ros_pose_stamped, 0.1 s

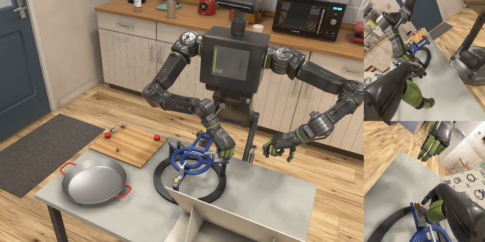R 440 95 124, 0 0 -100, 31 95 0, 7, tips 15 31 125, 16 62 126, 6 44 69, -10 41 61, -22 41 55. L 396 299 165, -4 -1 -100, -1 100 -1, 66, tips 15 -6 124, 23 -87 125, 6 -87 125, -10 -40 66, -22 -39 60. Base. Camera 1446 280 967, -78 -29 -56, -37 93 3
right_pose: {position: {x: 0.4398, y: 0.0950, z: 0.1239}, orientation: {x: 0.157, y: 0.988, z: 0.000, w: 0.001}}
right_gripper: {position: 0.0067}
right_thumb: {thumb_x: 0.0154, thumb_y: 0.0311, thumb_z: 0.1246}
right_index: {index_x: 0.0159, index_y: 0.0617, index_z: 0.1257}
right_middle: {middle_x: 0.0065, middle_y: 0.0437, middle_z: 0.0687}
right_ring: {ring_x: -0.0096, ring_y: 0.0406, ring_z: 0.0614}
right_little: {little_x: -0.0218, little_y: 0.0407, little_z: 0.0546}
left_pose: {position: {x: 0.3957, y: 0.2994, z: 0.1652}, orientation: {x: 0.004, y: -1.000, z: 0.004, w: 0.023}}
left_gripper: {position: 0.0663}
left_thumb: {thumb_x: 0.0152, thumb_y: -0.0061, thumb_z: 0.1244}
left_index: {index_x: 0.0235, index_y: -0.0874, index_z: 0.1254}
left_middle: {middle_x: 0.0064, middle_y: -0.0875, middle_z: 0.1250}
left_ring: {ring_x: -0.0100, ring_y: -0.0400, ring_z: 0.0659}
left_little: {little_x: -0.0216, little_y: -0.0393, little_z: 0.0596}
base: {forward: 0.0000, left: 0.0000, turn_left: 0.000}

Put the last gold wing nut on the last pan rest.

right_pose: {position: {x: 0.4397, y: 0.0950, z: 0.1239}, orientation: {x: 0.156, y: 0.988, z: -0.001, w: 0.001}}
right_gripper: {position: 0.0074}
right_thumb: {thumb_x: 0.0155, thumb_y: 0.0302, thumb_z: 0.1246}
right_index: {index_x: 0.0156, index_y: 0.0628, index_z: 0.1258}
right_middle: {middle_x: 0.0065, middle_y: 0.0438, middle_z: 0.0705}
right_ring: {ring_x: -0.0096, ring_y: 0.0406, ring_z: 0.0643}
right_little: {little_x: -0.0208, little_y: 0.0397, little_z: 0.0581}
left_gripper: {position: 0.0664}
left_thumb: {thumb_x: 0.0154, thumb_y: -0.0062, thumb_z: 0.1243}
left_index: {index_x: 0.0238, index_y: -0.0878, index_z: 0.1256}
left_middle: {middle_x: 0.0063, middle_y: -0.0880, middle_z: 0.1251}
left_ring: {ring_x: -0.0101, ring_y: -0.0399, ring_z: 0.0655}
left_little: {little_x: -0.0208, little_y: -0.0395, little_z: 0.0592}
base: {forward: 0.0000, left: -0.0001, turn_left: 0.000}
